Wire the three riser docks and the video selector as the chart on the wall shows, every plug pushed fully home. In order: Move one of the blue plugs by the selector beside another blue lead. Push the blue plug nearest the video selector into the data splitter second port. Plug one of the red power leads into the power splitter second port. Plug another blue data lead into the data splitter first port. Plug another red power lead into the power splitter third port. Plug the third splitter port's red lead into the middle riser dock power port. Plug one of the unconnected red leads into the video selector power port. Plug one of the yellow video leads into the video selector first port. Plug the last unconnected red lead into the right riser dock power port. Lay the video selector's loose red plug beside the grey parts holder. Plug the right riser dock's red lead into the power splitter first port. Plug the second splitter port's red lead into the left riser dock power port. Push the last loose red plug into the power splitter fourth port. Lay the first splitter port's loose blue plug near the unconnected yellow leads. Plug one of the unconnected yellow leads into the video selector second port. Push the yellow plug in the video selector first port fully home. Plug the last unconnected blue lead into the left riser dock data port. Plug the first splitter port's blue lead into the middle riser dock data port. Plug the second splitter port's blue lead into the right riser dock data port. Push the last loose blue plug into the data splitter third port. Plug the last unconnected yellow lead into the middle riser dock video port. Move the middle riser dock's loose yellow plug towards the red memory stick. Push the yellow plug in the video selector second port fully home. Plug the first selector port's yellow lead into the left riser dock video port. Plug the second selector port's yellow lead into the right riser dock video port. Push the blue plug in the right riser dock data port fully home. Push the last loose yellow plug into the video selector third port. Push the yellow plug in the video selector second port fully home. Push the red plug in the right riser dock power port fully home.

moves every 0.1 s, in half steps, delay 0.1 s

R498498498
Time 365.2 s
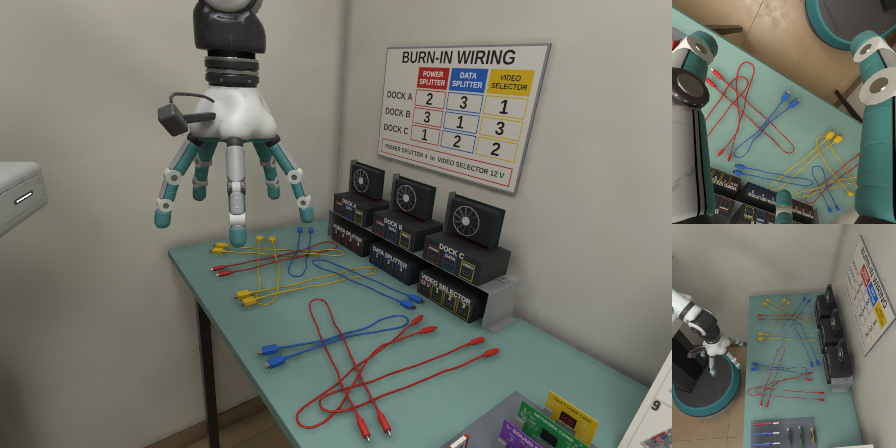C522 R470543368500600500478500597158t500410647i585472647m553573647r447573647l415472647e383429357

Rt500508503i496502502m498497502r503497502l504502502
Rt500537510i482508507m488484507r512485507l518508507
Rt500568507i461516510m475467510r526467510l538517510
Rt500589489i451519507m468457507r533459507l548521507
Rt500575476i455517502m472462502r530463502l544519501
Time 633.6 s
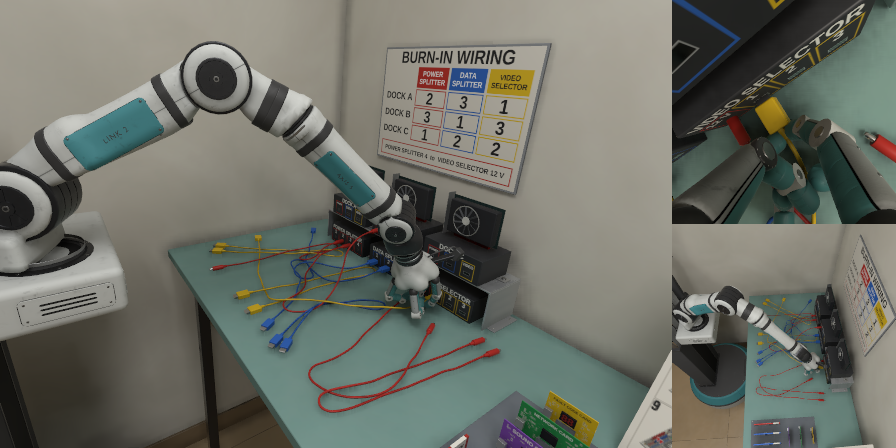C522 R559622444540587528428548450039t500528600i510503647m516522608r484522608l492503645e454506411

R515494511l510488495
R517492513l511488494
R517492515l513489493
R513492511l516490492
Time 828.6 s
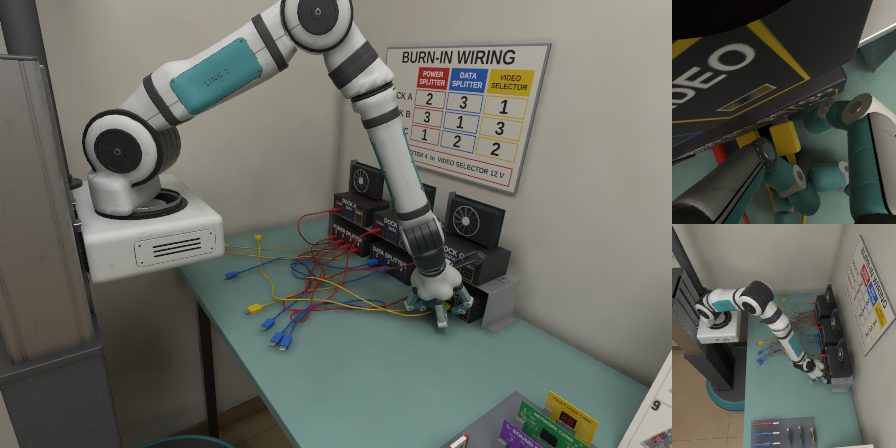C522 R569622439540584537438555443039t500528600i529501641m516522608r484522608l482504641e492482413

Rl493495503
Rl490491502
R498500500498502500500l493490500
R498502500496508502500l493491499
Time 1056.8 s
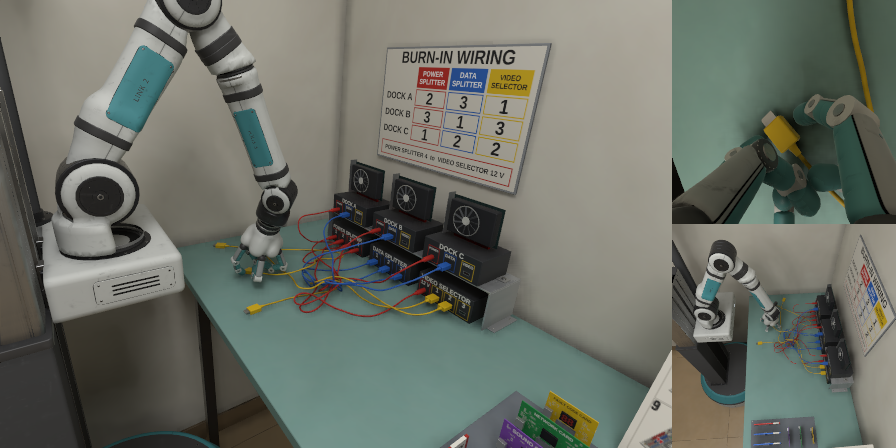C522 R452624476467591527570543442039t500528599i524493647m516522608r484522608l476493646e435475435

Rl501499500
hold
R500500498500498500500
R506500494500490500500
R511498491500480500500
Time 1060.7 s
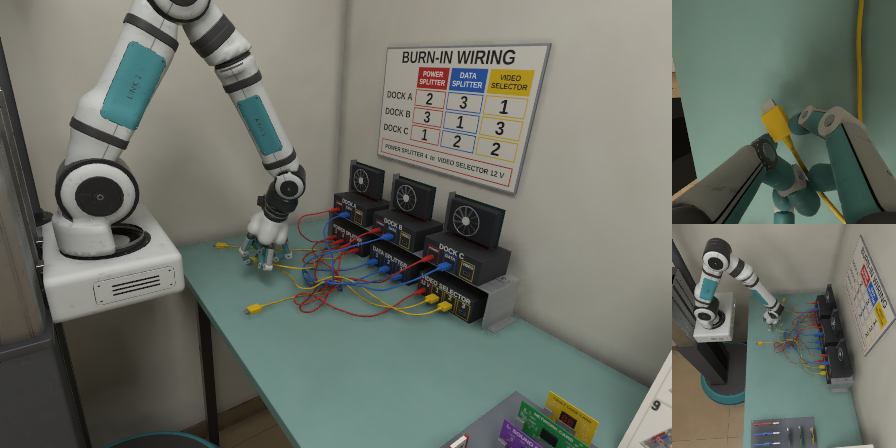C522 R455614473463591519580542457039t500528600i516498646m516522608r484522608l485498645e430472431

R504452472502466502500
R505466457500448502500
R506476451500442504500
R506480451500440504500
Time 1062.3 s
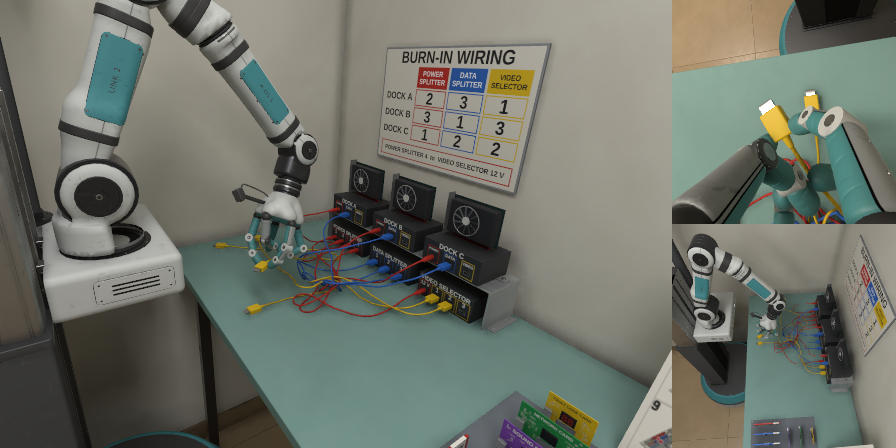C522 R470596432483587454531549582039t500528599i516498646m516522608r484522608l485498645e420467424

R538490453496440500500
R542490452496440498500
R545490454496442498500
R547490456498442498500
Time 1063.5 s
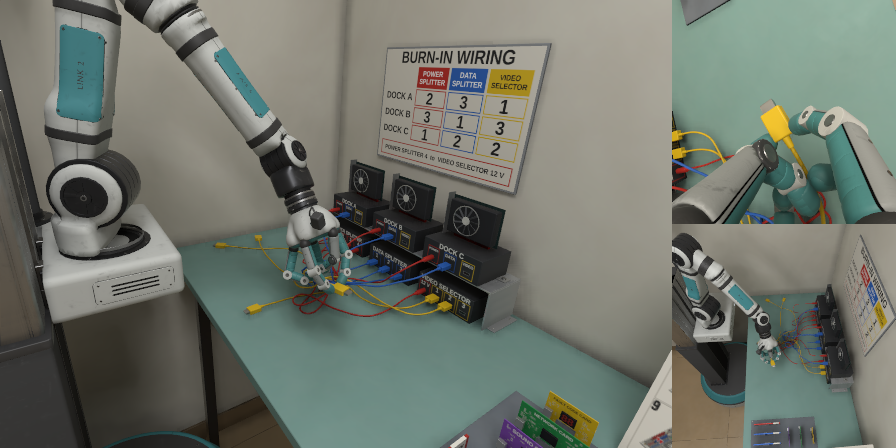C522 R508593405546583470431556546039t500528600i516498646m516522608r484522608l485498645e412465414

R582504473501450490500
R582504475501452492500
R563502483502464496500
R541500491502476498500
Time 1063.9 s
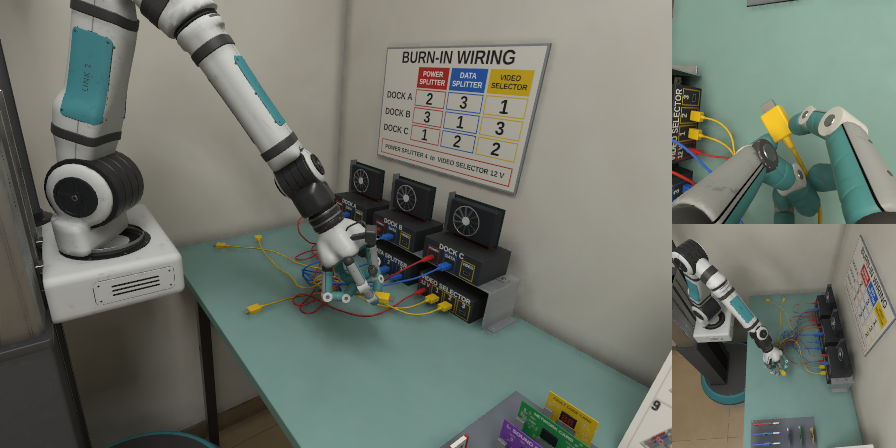C522 R525594401557581488422559521039t500528600i516498646m516522608r484522608l485498645e422467411

R530498494500482498500
R528500494500482500500
R530502494500482498500
R532502493500482498500
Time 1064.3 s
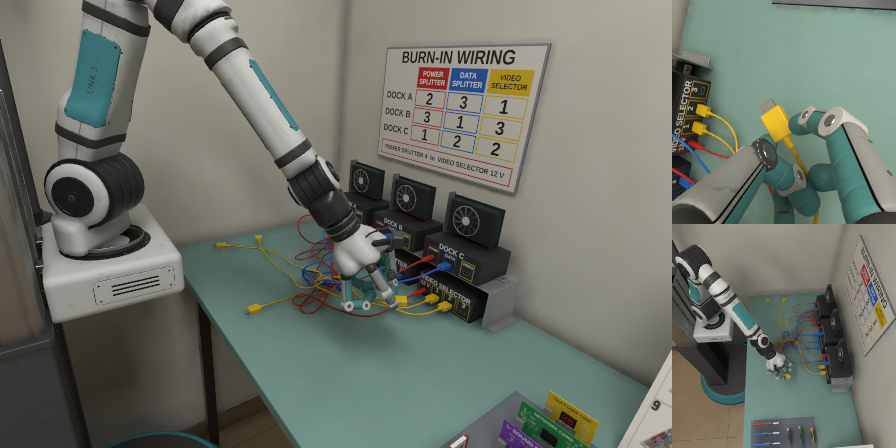C522 R532595400559581496420559509039t500528600i516498646m516522608r484522608l485498645e427468409

R550508496500470498500
R578518500500450496500
R597534508498436498500
R602546522496430500500
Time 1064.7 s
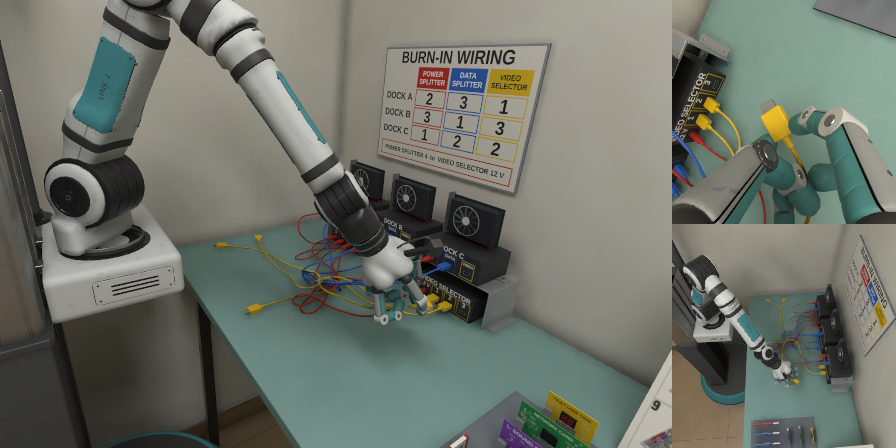C522 R547599401558580515422560481039t500528599i516498646m516522608r484522608l485498645e442475404

R590558541498442502500
R575568556500460500500
R554566570502478498500
R532560578502492498500
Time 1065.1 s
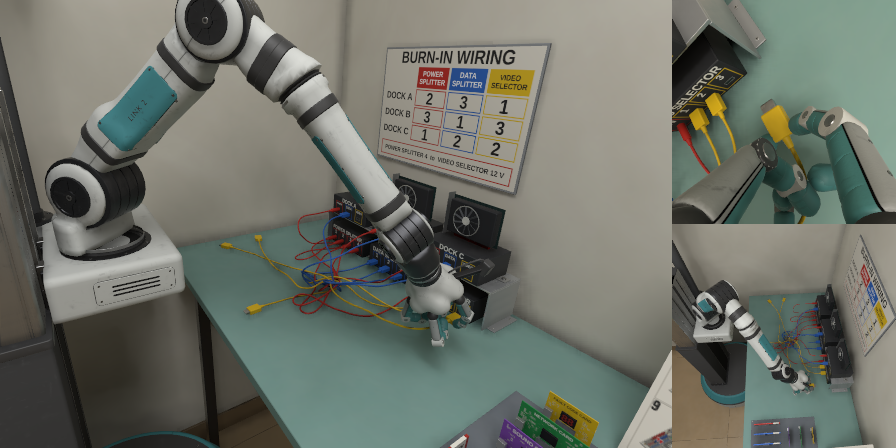C522 R564614412549581532432559456039t500528600i516498646m516522608r484522608l485498645e462491402

R514542569
R500526552
R496512528
R497502510
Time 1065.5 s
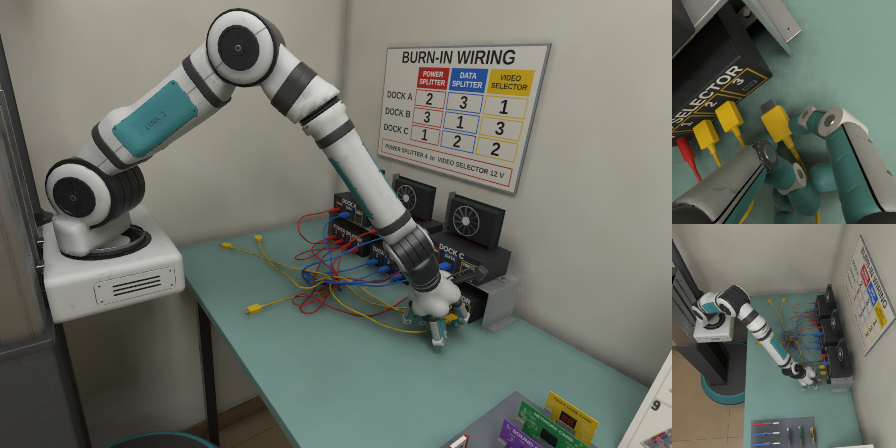C522 R566621424549581533432559456039t500528600i516498646m516522608r484522608l485498645e467495407

hold
hold
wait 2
R498498502
hold
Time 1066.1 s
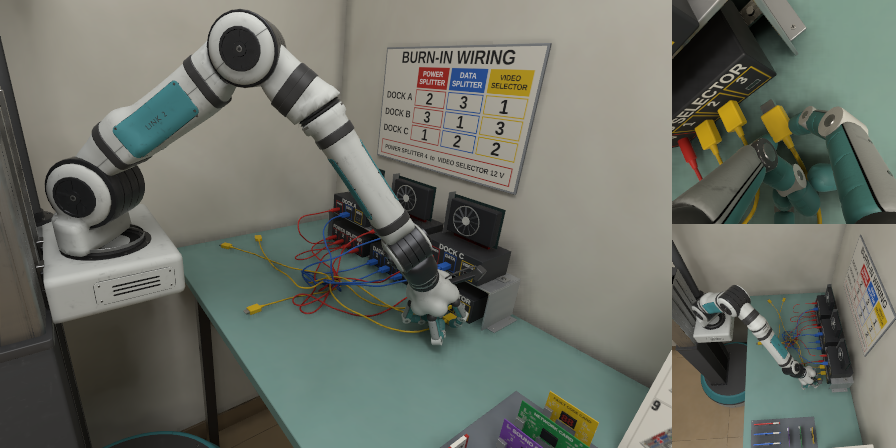C522 R566621424550581533433559456039t500528600i516498646m516522608r484522608l485498645e467495408

hold
R503498508500498502500
R509500513498498506500
R513502515499498508500
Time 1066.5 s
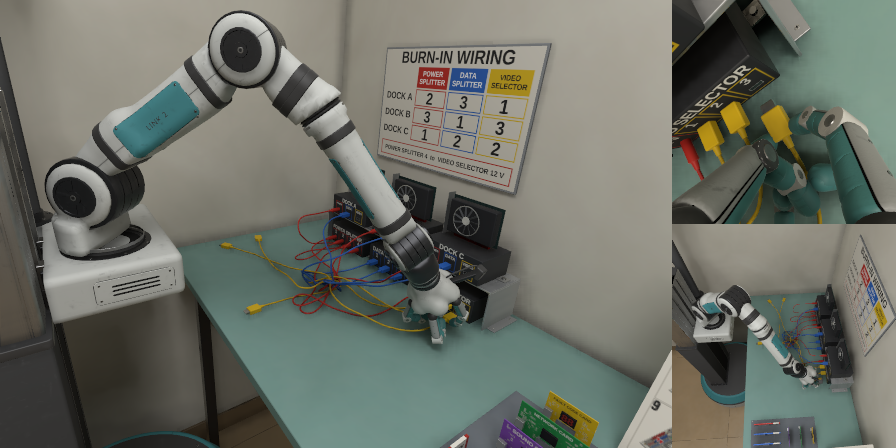C522 R567621426547582533432558455039t500528599i516498646m516522608r484522608l485498645e467496408

R513502513499498508500
R509500509
R509496507
R506496506
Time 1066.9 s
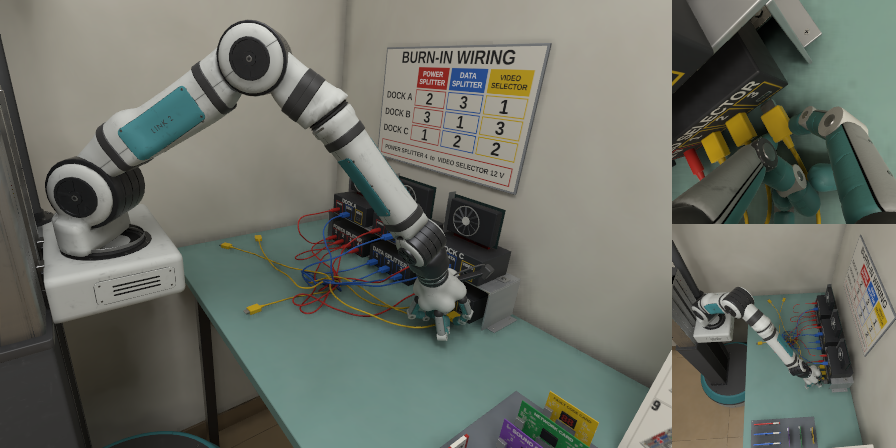C522 R570622428544584533430555454039t500528600i516498646m516522608r484522608l485498645e469498410

R504498504
R504500504
R504498506
hold
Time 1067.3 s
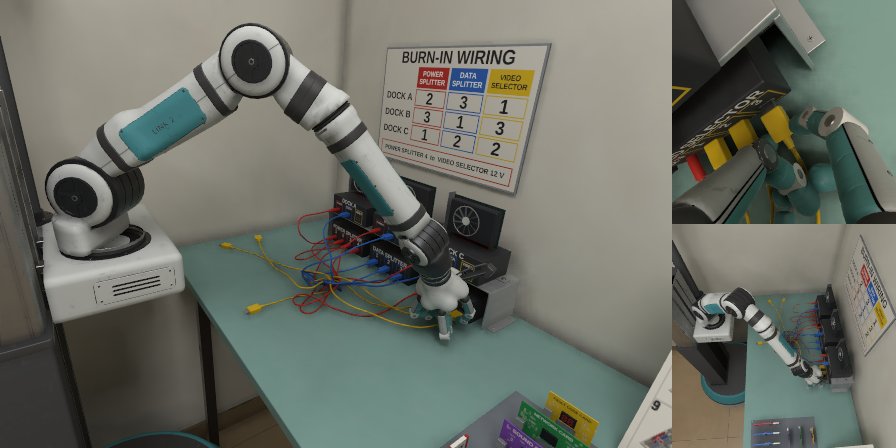C522 R571622429544584533430555454039t500528600i516499645m516522608r484522608l485499644e470499410

hold
R502498502
hold
hold
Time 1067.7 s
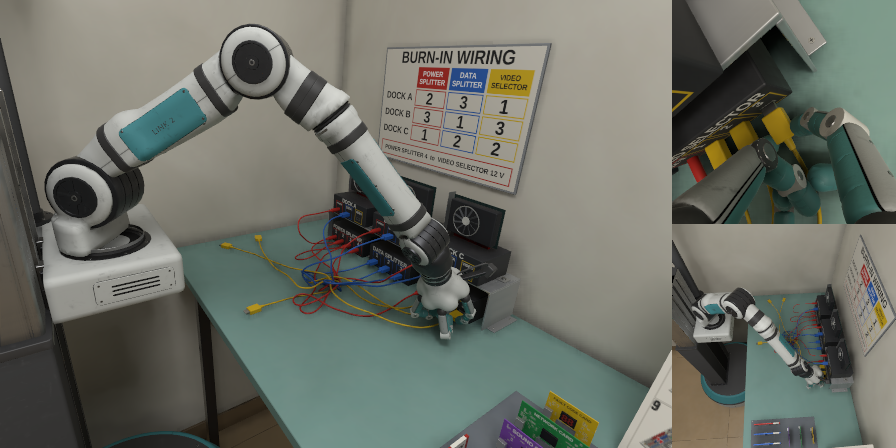C522 R571622429544584533430555454039t500528599i516500645m516522608r484522608l485500644e470499410

R500498500
hold
hold
R500498502
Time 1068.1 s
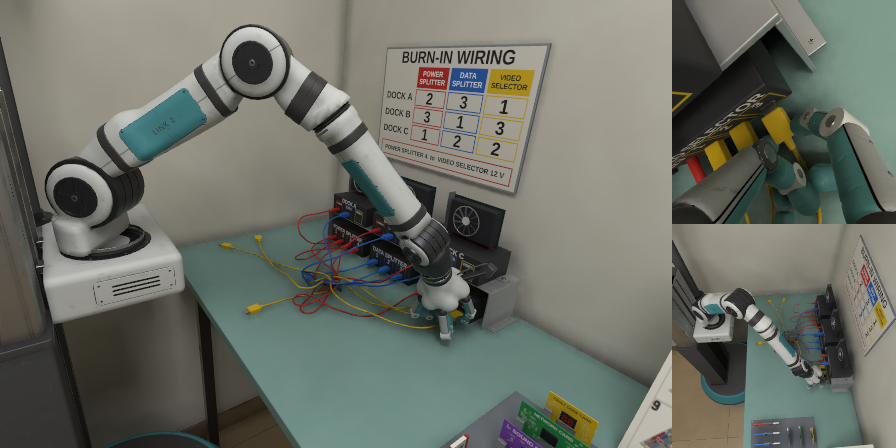C522 R571622429544584533430555454039t500528600i516500645m516522608r484522608l485500644e470499410

R502498504
R504498504
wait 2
R502498504
R502496506
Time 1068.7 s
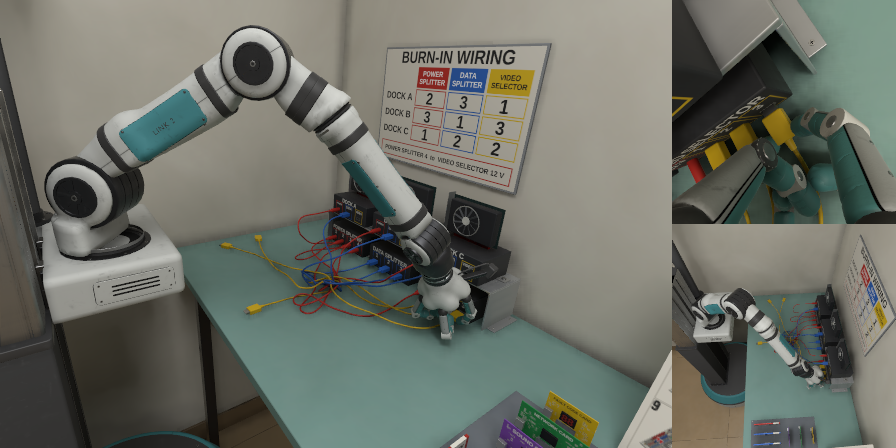C522 R572622429544584533430555454039t500528600i517501645m516522608r484522608l485501643e470500410

R505496508
R507496507
R507496507
R507498507
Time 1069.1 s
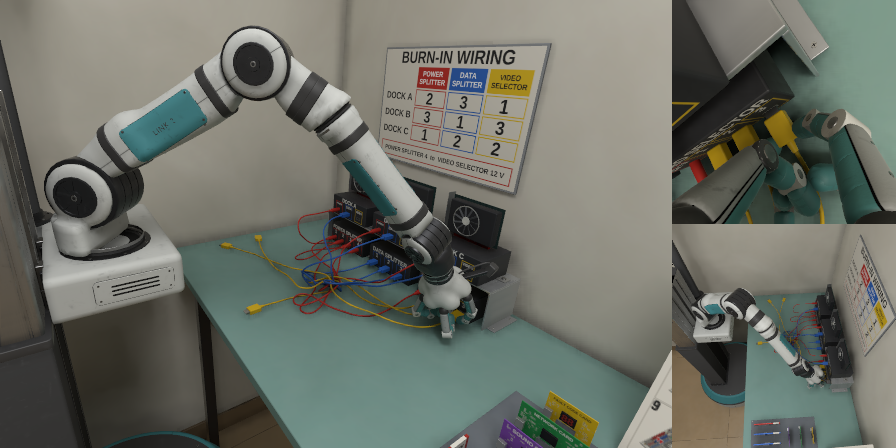C522 R572622430544584533430555454039t500528600i517503645m516522608r484522608l486503643e470500411

R507498507
hold
hold
R506498506
R507498507
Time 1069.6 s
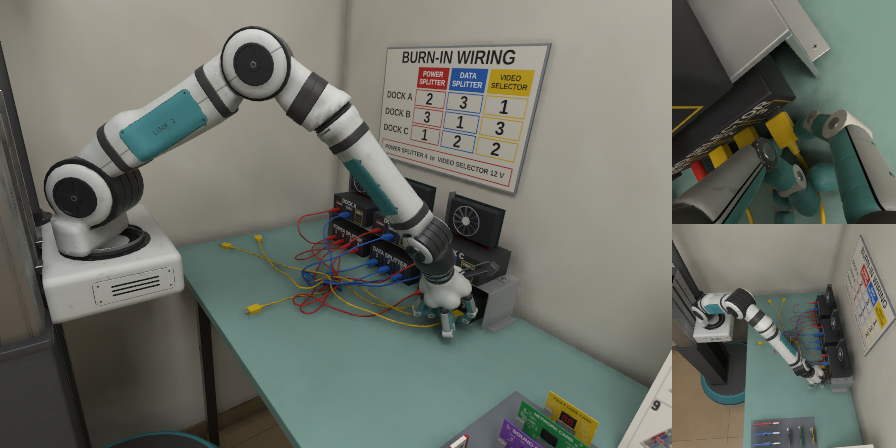C522 R573621430544584533430555454039t500528600i517504644m516522608r484522608l486504642e470500411

R509498509
hold
R509500507
R507500507
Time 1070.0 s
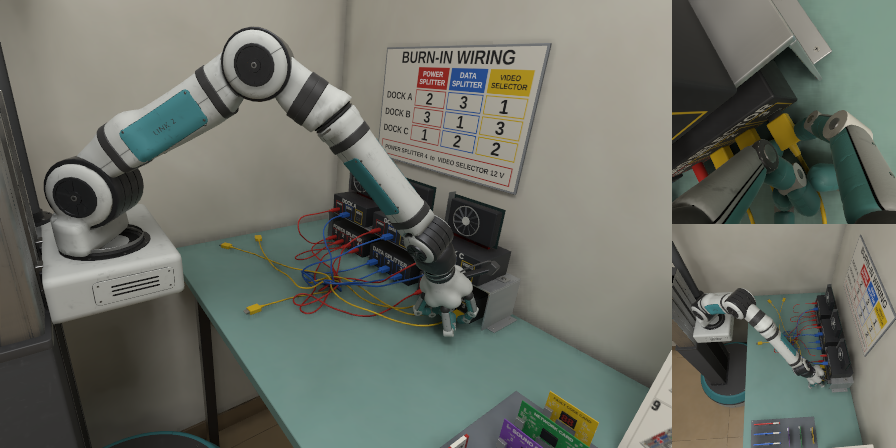C522 R573621430544584532430555454039t500528600i517505644m516522608r484522608l486506642e471500411

hold
hold
R502498504
R500498502
R500500504
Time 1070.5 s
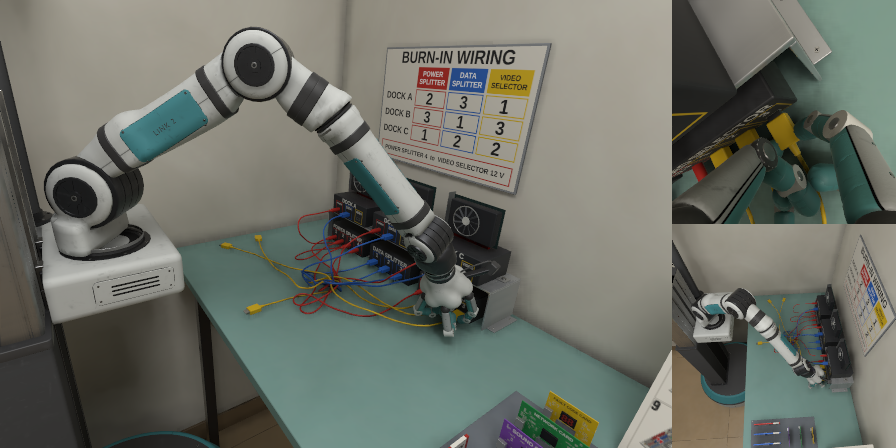C522 R573621430544584532430555454039t500528600i517504644m516522608r484522608l486505642e471500411

hold
hold
Ri508496500l492496500
Ri508495500l492495500
Ri508494500l492494500
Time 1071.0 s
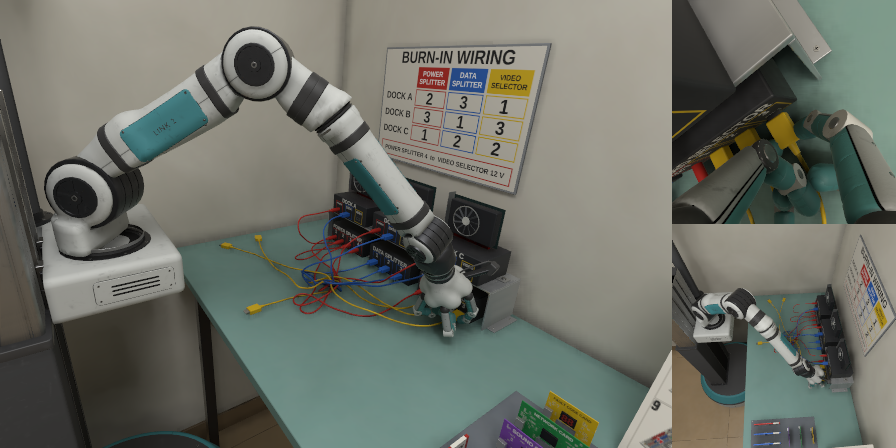C522 R573621430544584533430555454039t500528599i520502644m516522608r484522608l485503641e471500411

Ri508496500l492495499
R496498498i502500500l491498499
Ri499502500l489501499
Rl485503502
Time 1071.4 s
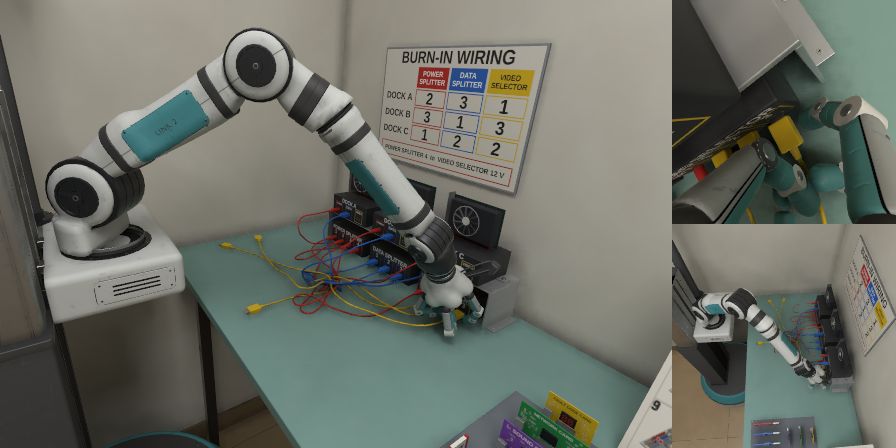C522 R574621431544584533430555454039t500528599i527498644m516522608r484522608l479498638e471500411

Rl483504505
Rl488506505
Rl495505504
Rl501503503
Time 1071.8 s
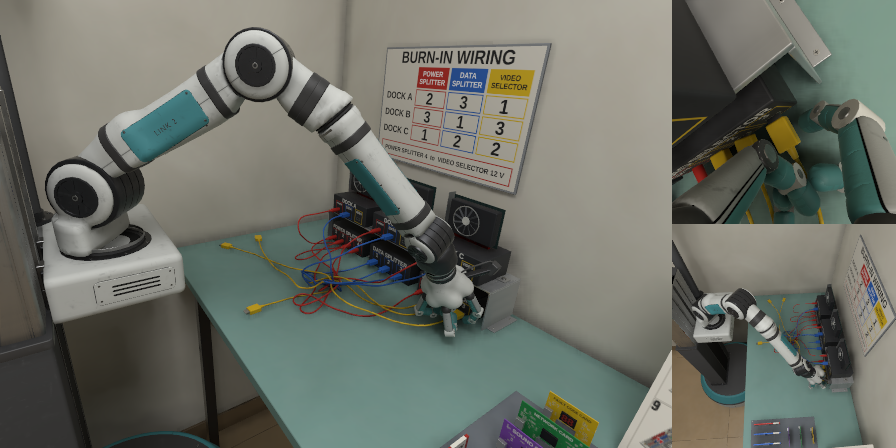C522 R574621430544583533430555454039t500528600i525500644m516522608r484522608l472503640e471500411

Rl505500503
Rl506496503
Rl505492503
R498498500l501491501
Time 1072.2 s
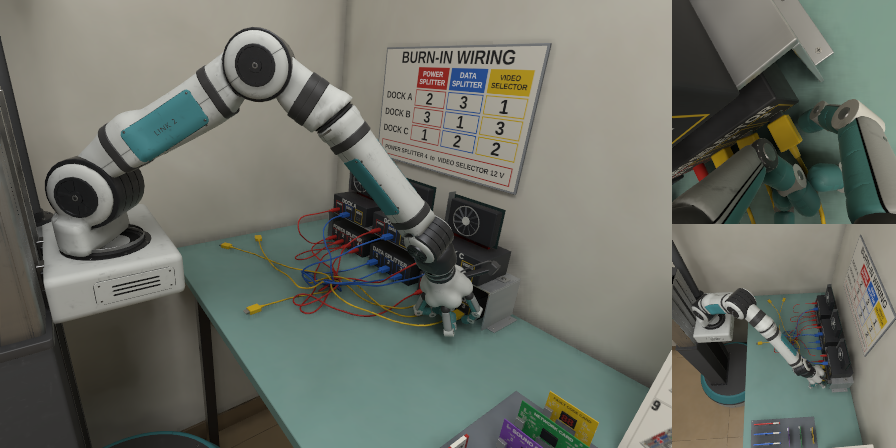C522 R573621431544584533430555454039t500528599i525500644m516522608r484522608l478501643e471500411

R498494498l497495499
R496490498i498497501l498499500
R492492495i498495502l500500502
R487494491i497495502l503500503
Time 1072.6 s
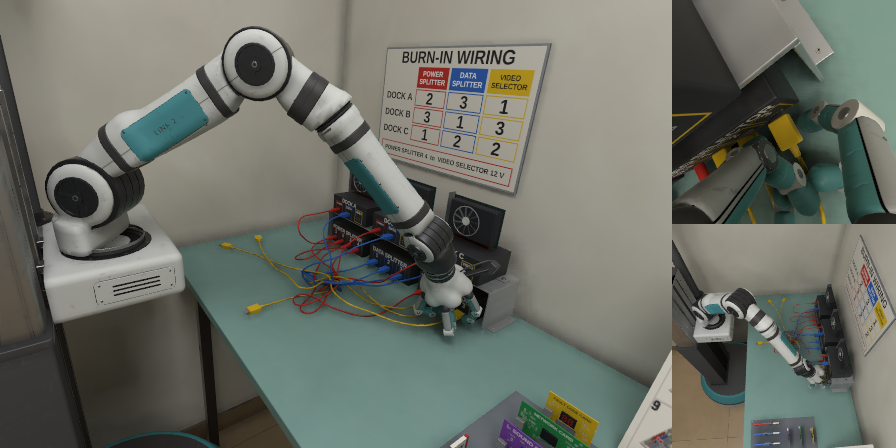C522 R573621430544584533430555454039t500528600i524498645m516522608r484522608l477495643e470499411

R481498487496498498500i498497501l503499503
R477502488494498498500i499498501
R481506491i499499500
R488510495
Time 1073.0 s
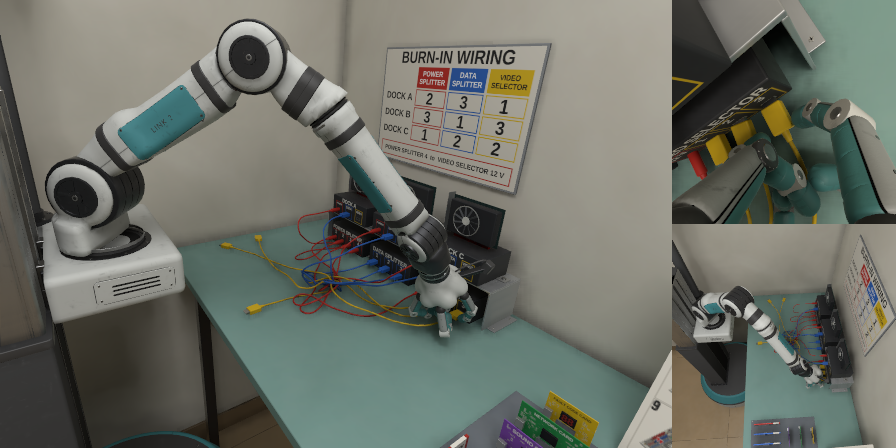C522 R569621428544584531431554452039t500528599i522494647m516522608r484522608l480494647e468497410

R494508496
R498504498
hold
hold
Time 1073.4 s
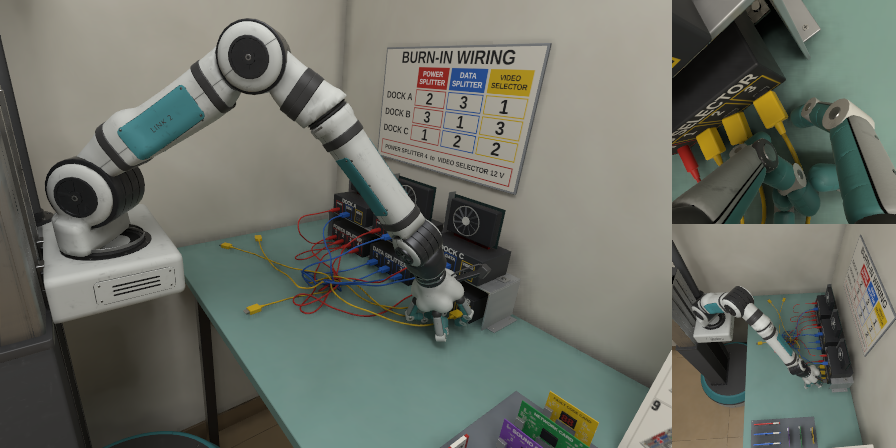C522 R568623427544584531431554452039t500528600i521494646m516522608r484522608l480494647e469498410

hold
R500496500
R502494500
hold
hold
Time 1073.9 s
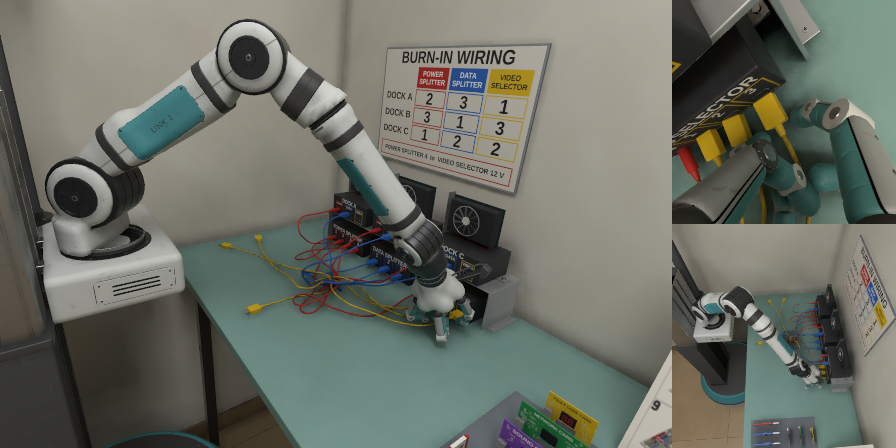C522 R569622427544584531431554452039t500528599i521494646m516522608r484522608l480494647e469498410

hold
Ri491502500l509502500
hold
Ri491503500l510503499
Ri490503498l512504496
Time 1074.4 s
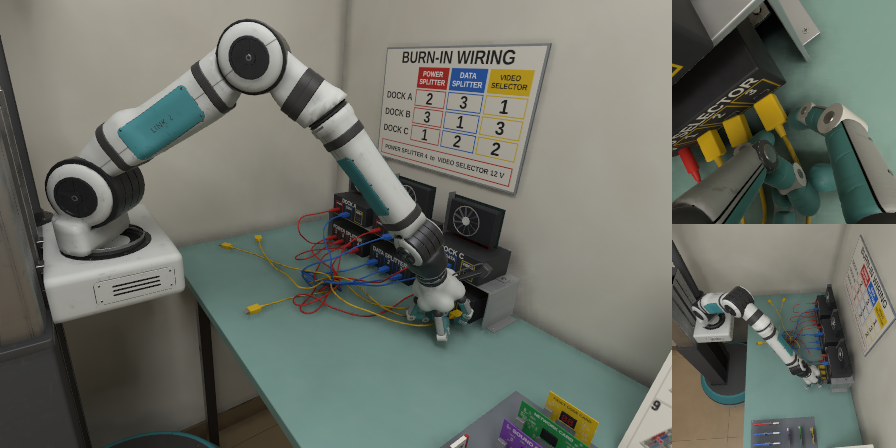C522 R569622427544584531431554452039t500528600i515495647m516522608r484522608l486496647e469498410

Ri491502499l513503495
Ri489501498l515503494
Ri486500495
hold
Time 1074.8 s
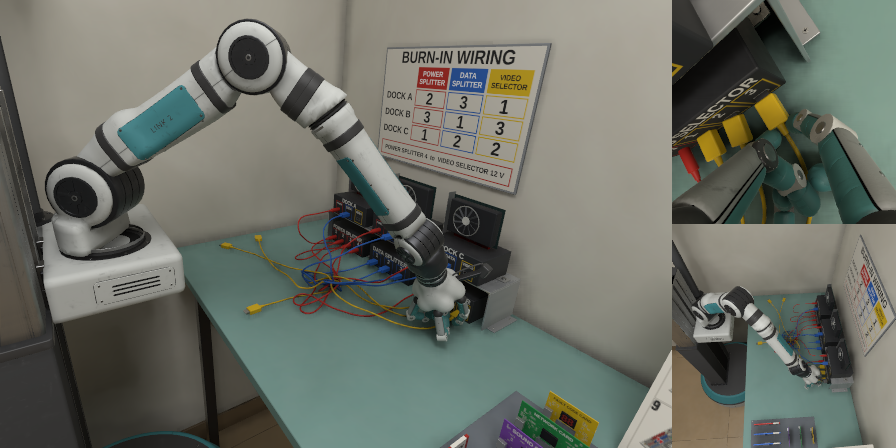C522 R569622427544584531431554452039t500528599i514498650m516522608r484522608l490498648e469498410

Rl513501493
hold
hold
R496496498
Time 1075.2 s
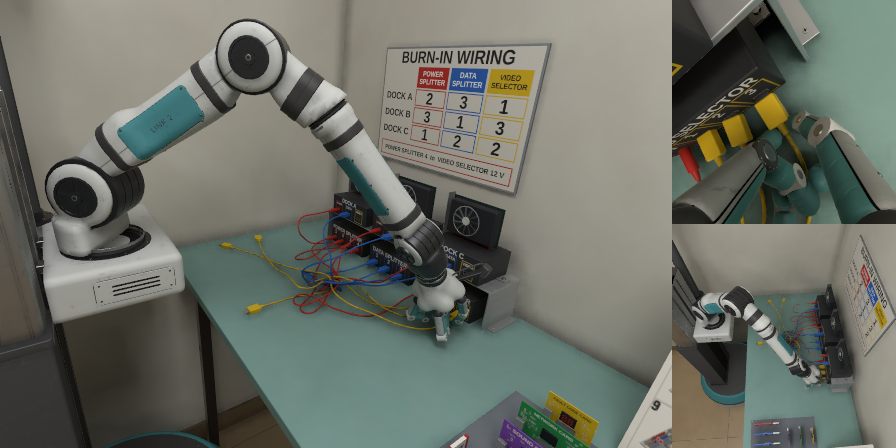C522 R569622427544584531431554452039t500528600i513498650m516522608r484522608l490498649e469498410

R496494498
R496496498
hold
hold
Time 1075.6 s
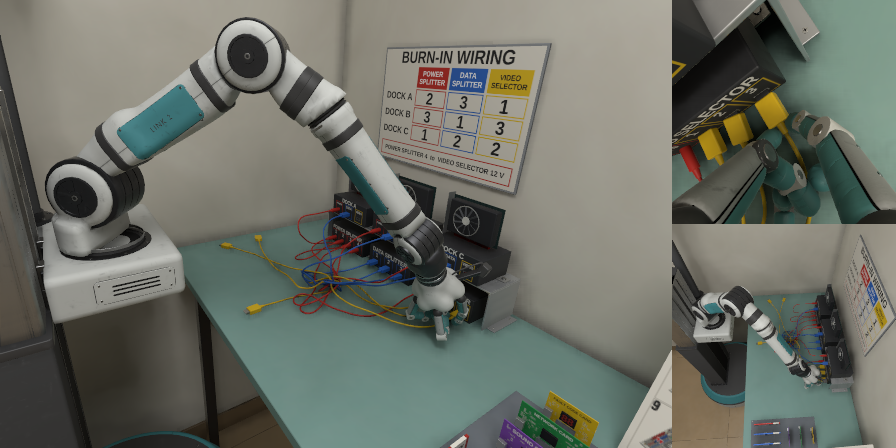C522 R569622427544584531431554452039t500528599i513497650m516522608r484522608l490497649e468497410

hold
hold
Ri490501494l506501495
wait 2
Ri492501496
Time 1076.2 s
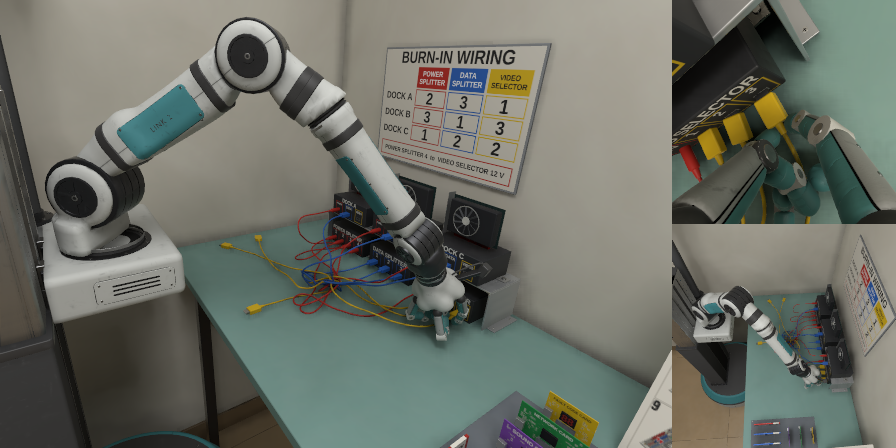C522 R569622427544584531431554452039t500528600i512497649m516522608r484522608l488497648e468497410

hold
Rl508502495
hold
hold
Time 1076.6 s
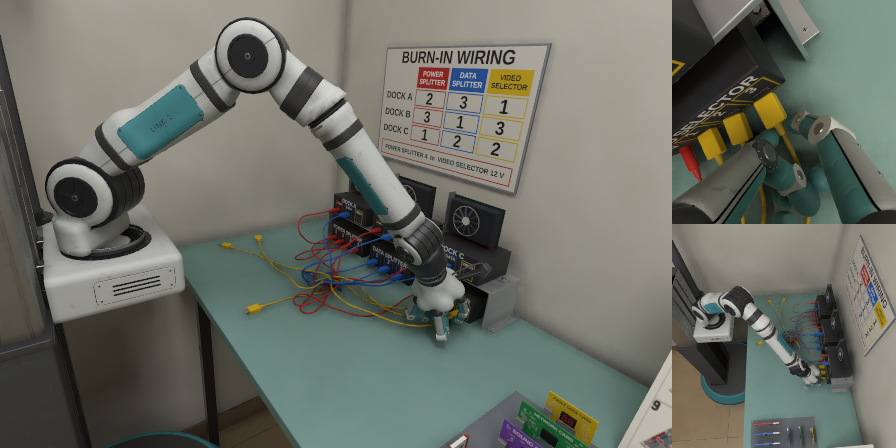C522 R569622427544584531431554452039t500528599i512497649m516522608r484522608l488497648e468497410

hold
R500496500
R502496502i492501496
R504498504i492501495l505501496
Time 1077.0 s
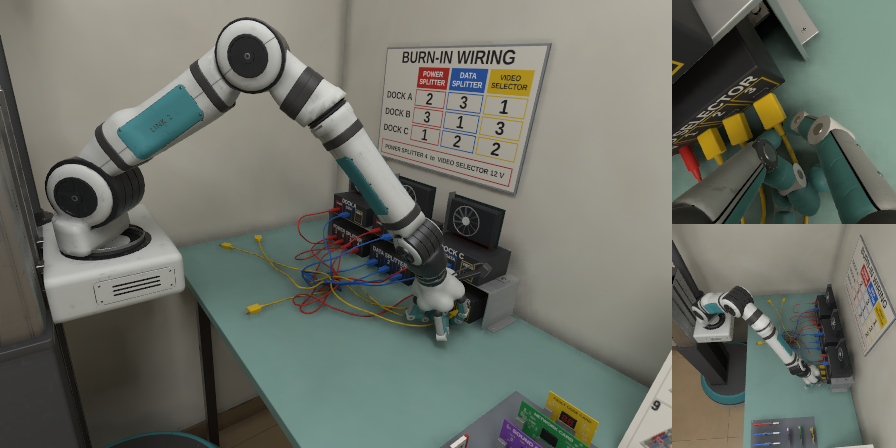C522 R569622427544584531431554452039t500528600i511498648m516522608r484522608l490498647e468497410

R504498506i492500495l505500496
hold
Rl506498497
hold
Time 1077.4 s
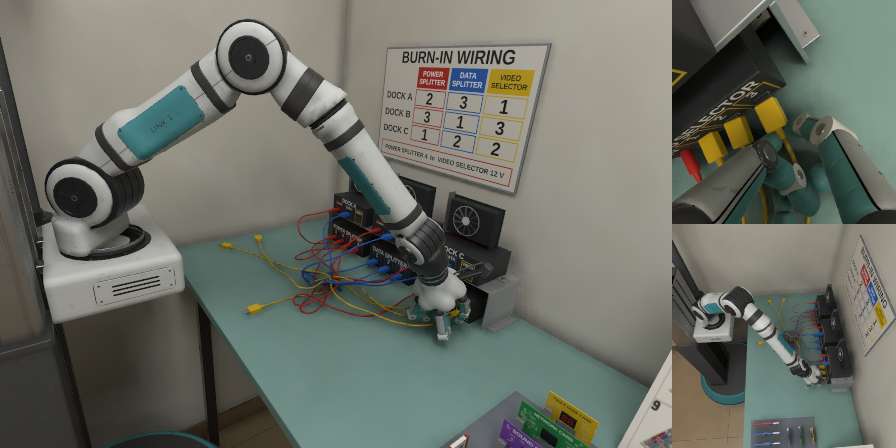C522 R569622427544584531431554452039t500528599i511500647m516522608r484522608l489500645e469498410

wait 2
R498498500
R494498498
R492498499
R492498497
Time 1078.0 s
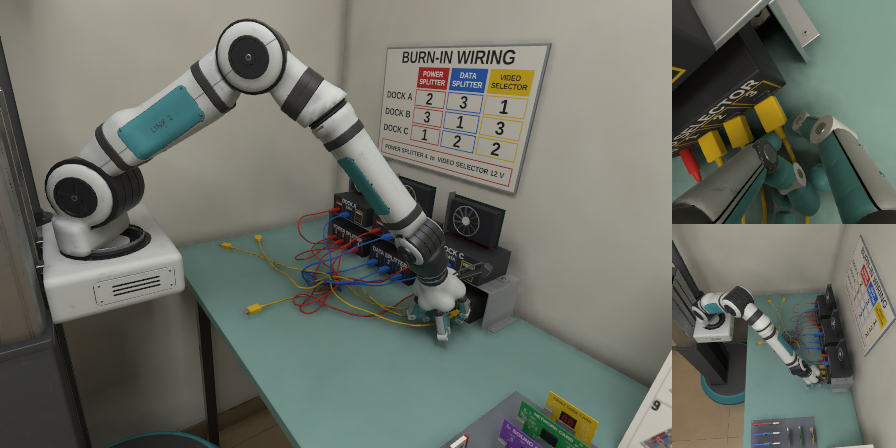C522 R569622427544584531431554452039t500528600i511498647m516522608r484522608l489498646e468497410

R492498497
hold
hold
Ri494501496l505501497
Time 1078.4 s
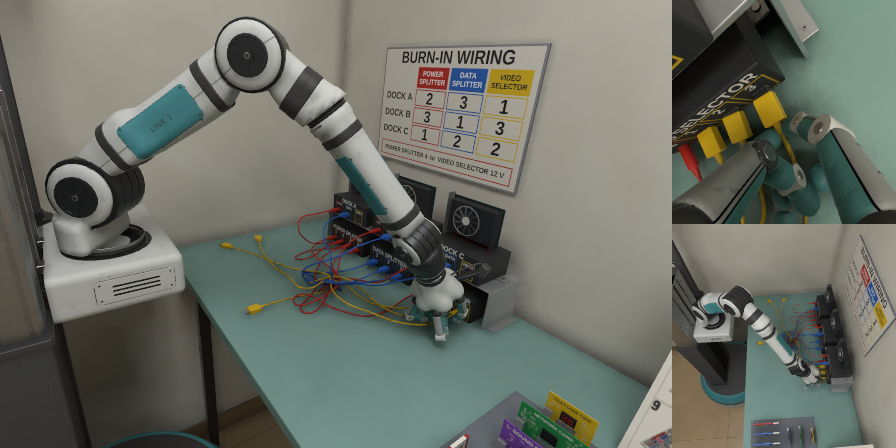C522 R568622427544584531431554452039t500528599i509497646m516522608r484522608l490496645e468497410

Ri494502497l507503498
Ri490503494l509504498
Ri485504492l508505498
Ri483503490l509505497
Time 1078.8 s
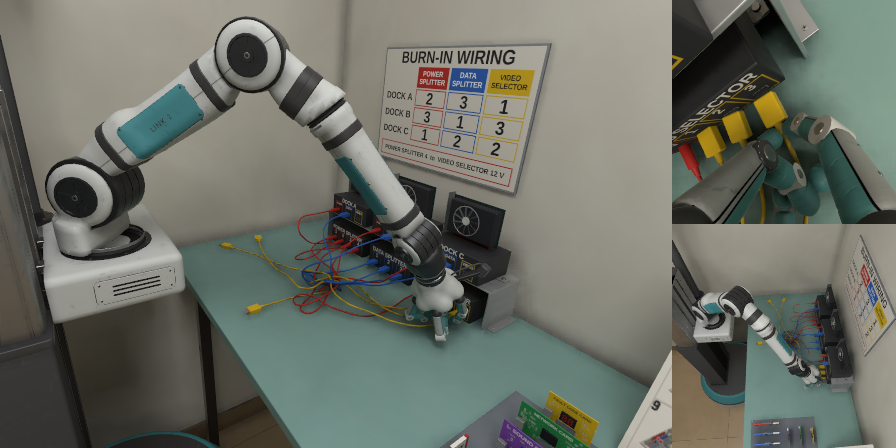C522 R568622427544584531431554452039t500528600i508499646m516522608r484522608l491499647e468497410

Ri482501489l513504494
Ri481500487l519502489
hold
hold
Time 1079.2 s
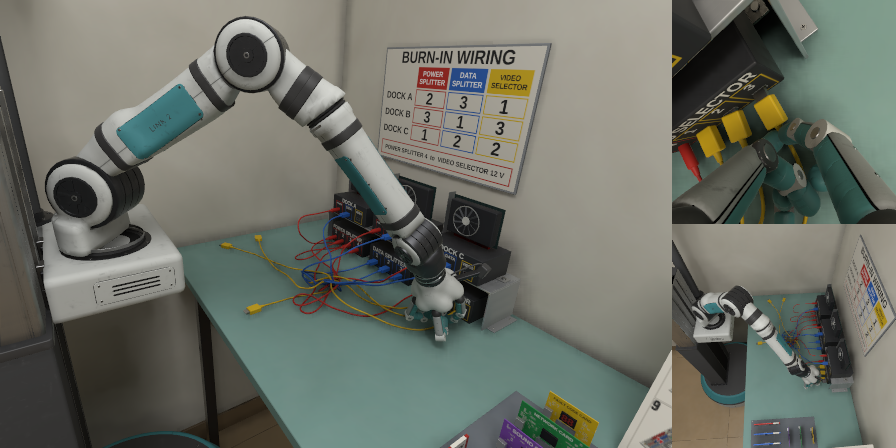C522 R568622427544584531431554452039t500528599i501500642m516522608r484522608l492501647e468497410

Ri503499502l504498497
hold
hold
Ri509497501l492495501
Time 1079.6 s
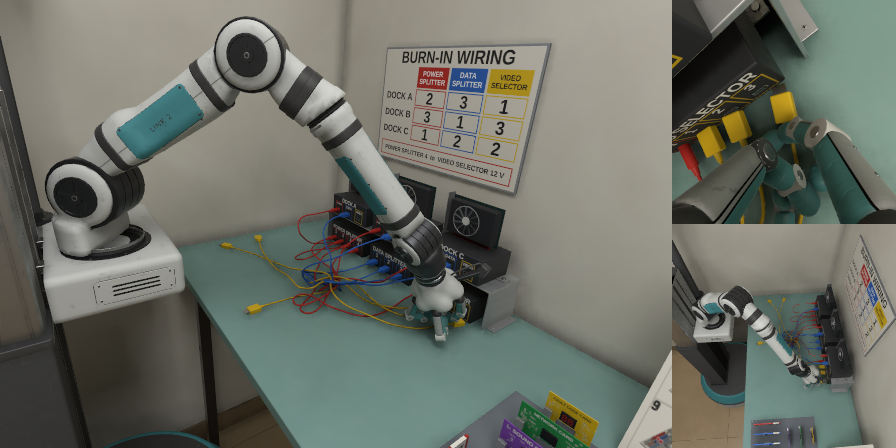C522 R568622427544584531431554452039t500528600i505499645m516522608r484522608l492499647e468497410

Ri509497501l491496501
Ri509497501l491496501
Ri510497501l491497500
Ri511496501l494498499
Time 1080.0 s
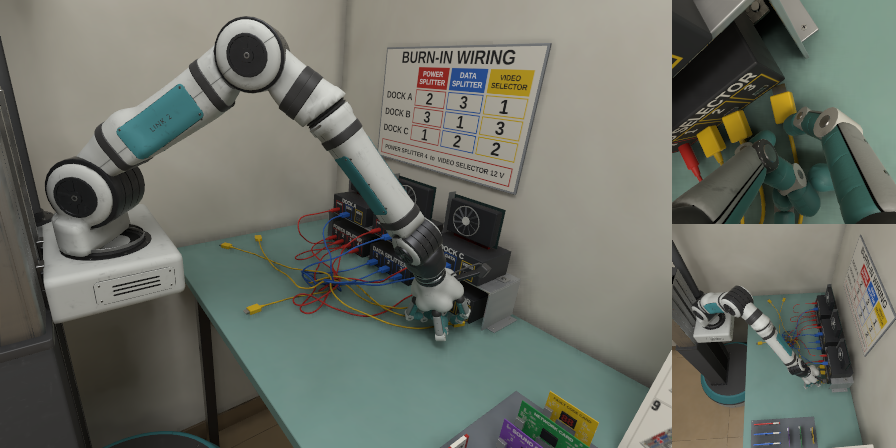C522 R568622427544584531431554452039t500528599i515495645m516522608r484522608l483495647e468497410

hold
hold
hold
hold
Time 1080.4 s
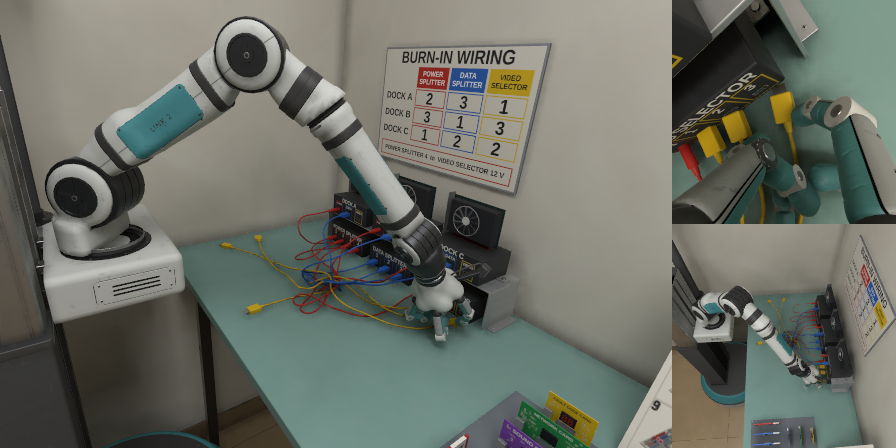C522 R568622427544584531431554452039t500528600i523492646m516522608r484522608l479493646e468497410

R506498496498500502500
R511500493496500504500
R511502493498502504500
R509504493500504502500
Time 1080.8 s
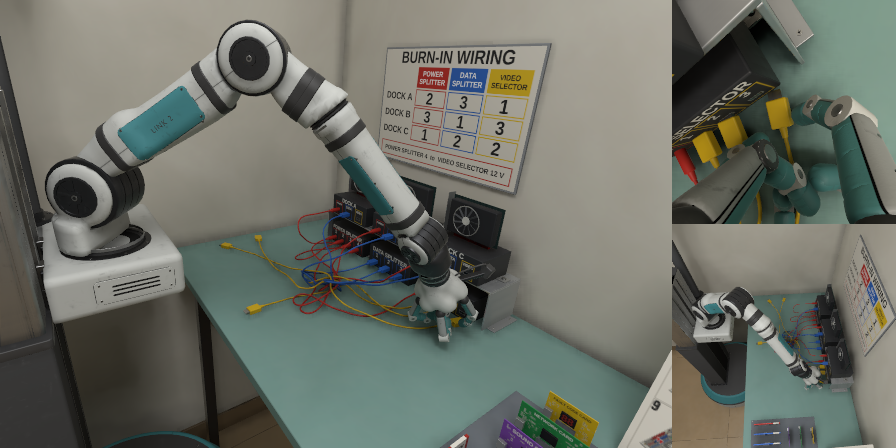C522 R570622426542586529429552452039t500528600i523492646m516522608r484522608l479493646e469498409

R507506493500504500500
R507504491500506498500
R505504490l500500501
R505506488500504500500l502500501
